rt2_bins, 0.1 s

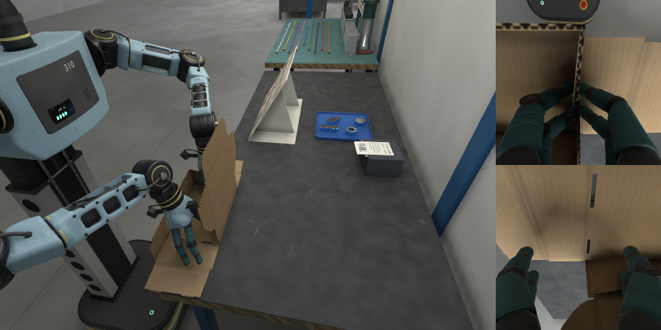R 466 -136 847, 34 1 -94, -4 100 0, 112, tips 19 -66 131, 19 67 131, -19 69 130, -19 -66 131. L 422 105 817, 1 0 -100, -3 100 0, 0, tips 18 3 130, 19 -10 130, -19 -6 130, -19 7 130. Base. Camera 719 -545 1435, -20 76 -62, 98 21 -6

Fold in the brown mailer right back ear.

0 127 128 134 128 128 128 0 128 128 128 128 128 128 128 127 128 128 128 128 128 128 128 128 128 128 254 128 128 128 128 128 128 128 128 128 128 128 128 128 128 128
